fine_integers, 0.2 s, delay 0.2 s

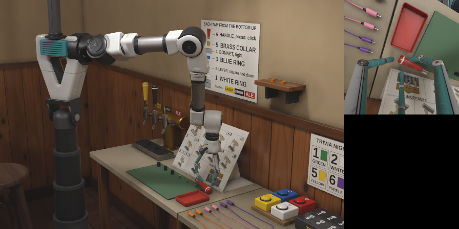R 223 -615 70, 6 7 -100, 64 76 9, 50, tips 0 -31 199, 27 16 199, -27 16 199. Base. Camera -1595 -1310 882, 87 42 -25, 43 -90 0
22344,-61526,6974,10725,29189,1318,4973,0,-3109,19907,2729,1551,19924,-2714,1564,19917,0,0,0

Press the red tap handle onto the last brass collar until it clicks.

22232,-61260,6942,10726,29191,1311,4994,0,-3126,19910,2738,1618,19933,-2742,1573,19922,1,-2,0
